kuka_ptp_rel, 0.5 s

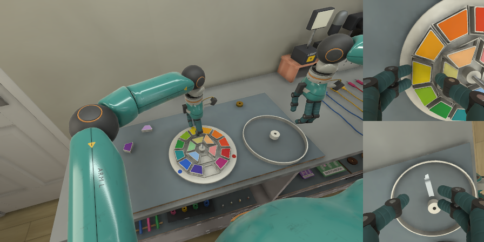R joints 96 113 -62 126 108 -85 -122, 385 -378 119, 0 0 -100, -94 34 0, 42, tips 0 -30 146, 12 29 147, -12 29 147. L joints 126 32 -88 79 -78 81 -114, 528 -43 62, 0 0 -100, -99 12 0, 34, tips 0 26 145, 12 -25 146, -12 -25 147. Torso joints 360. Base. Camera 117 127 591, 65 -19 -73, -37 -93 -9

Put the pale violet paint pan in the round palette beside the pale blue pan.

R: PTP_REL {A1 -0.12, A2 -0.18, A3 -0.12, A4 -0.06, A5 -0.15, A6 0.09, A7 0.05}
L: PTP_REL {A1 1.45, A2 -0.68, A3 0.71, A4 9.02, A5 1.21, A6 -0.58, A7 3.29}
L: GRIP(41.5)
L: SET_thumb({thumb_x 0.0, thumb_y 3.4, thumb_z -0.8})
L: SET_index({index_x 0.0, index_y -3.4, index_z 0.0})
L: SET_middle({middle_x 0.0, middle_y -3.7, middle_z 0.1})
SET_torso({t1 0.9})
